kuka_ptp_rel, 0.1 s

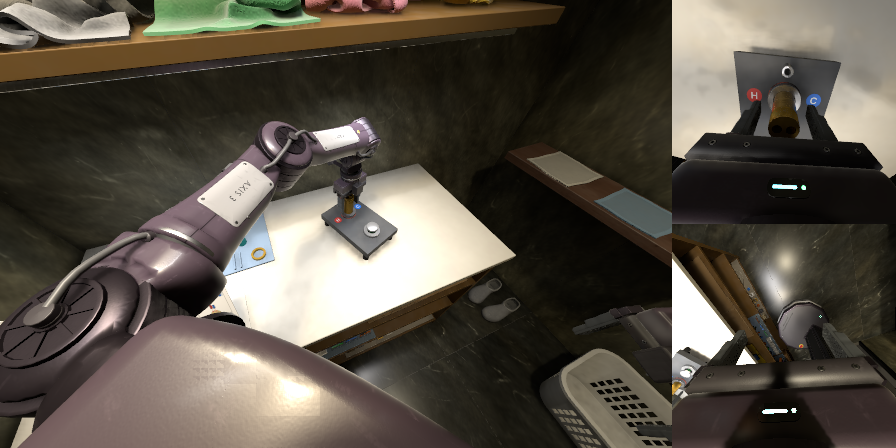R joints 157 67 -144 131 -84 23 -156, 356 -302 294, 0 0 -100, -87 -50 0, 110. L joints 90 14 -126 32 -68 30 5, 654 273 108, -1 0 -100, 95 -33 -1, 65. Torso joints 819. Base. Camera 125 36 686, 56 31 -77, 48 -88 0

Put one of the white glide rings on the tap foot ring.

R: PTP_REL {A1 -0.68, A2 0.18, A3 -0.05, A4 0.10, A5 0.35, A6 -0.69, A7 0.13}
L: PTP_REL {A1 1.32, A2 1.51, A3 2.47, A4 1.74, A5 -2.24, A6 -2.04, A7 -1.02}
SET_torso({t1 4.0})
